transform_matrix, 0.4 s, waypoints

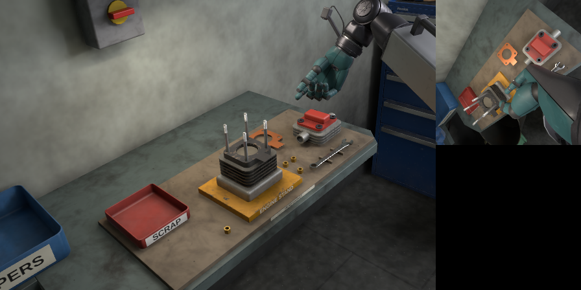R 766 56 214, -9 94 -32, 47 -24 -85, 5, tips 15 30 122, 16 63 122, 7 36 87, -8 32 78, -18 32 70. Base. Camera 30 644 658, 77 -37 -52, -49 -86 -11
matrix: 0.877 0.472 -0.088 0.766 0.224 -0.239 0.945 0.056 0.425 -0.849 -0.315 0.214; gripper: 0.005; thumb: 0.015 0.030 0.122; index: 0.016 0.063 0.122; middle: 0.007 0.036 0.087; ring: -0.008 0.032 0.078; little: -0.018 0.032 0.070
base: 0.000 0.000 0.000

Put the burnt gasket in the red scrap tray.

matrix: 0.965 0.224 0.136 0.739 -0.116 -0.099 0.988 0.092 0.235 -0.970 -0.070 0.220; gripper: 0.000; thumb: 0.015 0.033 0.122; index: 0.015 0.063 0.123; middle: 0.006 0.036 0.087; ring: -0.009 0.032 0.078; little: -0.018 0.032 0.071
